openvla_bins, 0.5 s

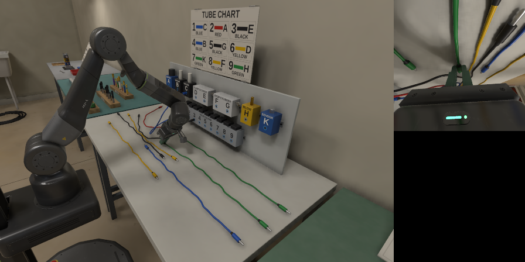R -168 51 1085, -43 56 71, -67 33 -67, 11. Base. Camera 1422, 1 -89 -45

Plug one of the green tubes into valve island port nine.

105 78 78 128 165 147 0 128 128 128
